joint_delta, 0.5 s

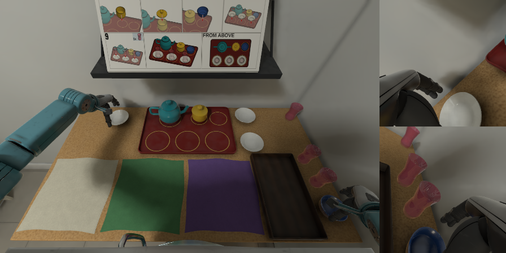R joints -38 22 25 133 3 -68 50, 250 -465 61, 4 -5 -100, 68 -73 6, 92, tips 15 -8 124, 21 97 127, 4 101 125. L joints 47 38 -43 67 38 -47 21, 624 343 66, 7 0 -100, -100 0 -7, 96, tips 15 12 123, 21 -106 124, 4 -106 126. Torso joints 364. Base. Head 0 52. Camera 124 0 613, 61 0 -79, 0 -100 0

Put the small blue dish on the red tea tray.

R503487487473482534502495t500507501i500502499m500497500 Lt500500500i500500500m500500500 B500500500
